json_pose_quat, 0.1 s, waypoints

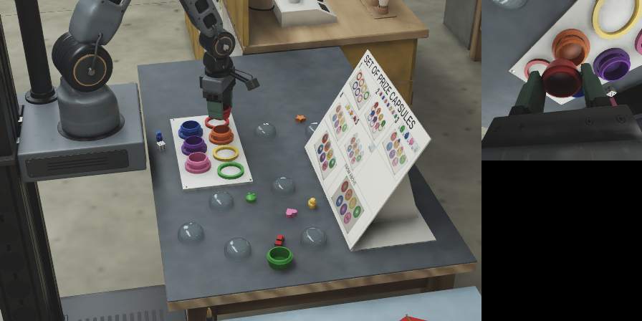R 384 108 81, 1 -1 -100, -50 -86 0, 51. Base. Camera 171 -1670 1084, 12 83 -55, 99 -16 -2
{"arm": {"position": [0.384, 0.108, 0.081], "rotation": [0.003, 0.965, -0.260, 0.004], "gripper": 0.051}, "base": [0.000, 0.000, 0.000]}

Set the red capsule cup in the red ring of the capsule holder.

{"arm": {"position": [0.382, 0.154, 0.076], "rotation": [0.003, 0.966, -0.260, 0.003], "gripper": 0.049}}
